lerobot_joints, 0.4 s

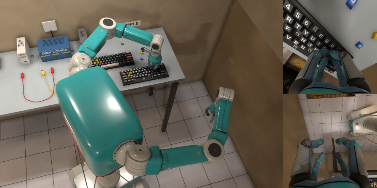R joints 74 39 -56 72 -103 98 107, 565 -211 934, 1 0 -100, -45 89 -1, 44, tips 0 -29 123, 29 0 124, 0 29 123, -29 0 123. L joints 70 57 -72 89 -95 81 120, 509 283 863, 0 -1 -100, 28 96 -1, 1, tips 0 7 124, 9 0 124, 0 -8 124, -9 0 124. Torso joints 427. Base. Camera -177 -582 2194, 32 45 -83, 86 -52 5
{"right_j1.pos": 74.2, "right_j2.pos": 39.2, "right_j3.pos": -55.6, "right_j4.pos": 71.6, "right_j5.pos": -102.8, "right_j6.pos": 97.8, "right_j7.pos": 107.0, "right_grip.pos": 35, "right_thumb_x.pos": 0.0, "right_thumb_y.pos": -28.7, "right_thumb_z.pos": 123.4, "right_index_x.pos": 28.8, "right_index_y.pos": 0.0, "right_index_z.pos": 123.6, "right_middle_x.pos": 0.0, "right_middle_y.pos": 28.6, "right_middle_z.pos": 123.2, "right_ring_x.pos": -28.7, "right_ring_y.pos": 0.0, "right_ring_z.pos": 123.0, "left_j1.pos": 70.1, "left_j2.pos": 56.5, "left_j3.pos": -72.1, "left_j4.pos": 89.0, "left_j5.pos": -94.7, "left_j6.pos": 80.5, "left_j7.pos": 120.3, "left_grip.pos": 1, "left_thumb_x.pos": 0.0, "left_thumb_y.pos": 6.9, "left_thumb_z.pos": 123.8, "left_index_x.pos": 9.3, "left_index_y.pos": 0.0, "left_index_z.pos": 123.9, "left_middle_x.pos": 0.0, "left_middle_y.pos": -7.8, "left_middle_z.pos": 124.3, "left_ring_x.pos": -8.7, "left_ring_y.pos": 0.0, "left_ring_z.pos": 124.3, "t1.pos": 426.5, "forward.pos": 0.0, "left.pos": 0.0, "turn_left.pos": 0.0}

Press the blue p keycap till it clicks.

{"right_j1.pos": 74.3, "right_j2.pos": 38.9, "right_j3.pos": -55.7, "right_j4.pos": 71.0, "right_j5.pos": -102.9, "right_j6.pos": 97.7, "right_j7.pos": 106.7, "right_grip.pos": 35, "right_thumb_x.pos": 0.0, "right_thumb_y.pos": -28.3, "right_thumb_z.pos": 123.2, "right_index_x.pos": 28.9, "right_index_y.pos": 0.0, "right_index_z.pos": 123.6, "right_middle_x.pos": 0.0, "right_middle_y.pos": 28.2, "right_middle_z.pos": 123.3, "right_ring_x.pos": -28.8, "right_ring_y.pos": 0.0, "right_ring_z.pos": 122.9, "left_j1.pos": 69.2, "left_j2.pos": 55.7, "left_j3.pos": -72.5, "left_j4.pos": 87.8, "left_j5.pos": -95.4, "left_j6.pos": 79.5, "left_j7.pos": 119.8, "left_grip.pos": 0, "left_thumb_x.pos": 0.0, "left_thumb_y.pos": -1.7, "left_thumb_z.pos": 120.9, "left_index_x.pos": -1.4, "left_index_y.pos": 0.0, "left_index_z.pos": 119.2, "left_middle_x.pos": 0.0, "left_middle_y.pos": 4.0, "left_middle_z.pos": 119.2, "left_ring_x.pos": 3.7, "left_ring_y.pos": 0.0, "left_ring_z.pos": 119.5, "t1.pos": 426.4, "forward.pos": 0.1, "left.pos": 0.0, "turn_left.pos": 0.0}
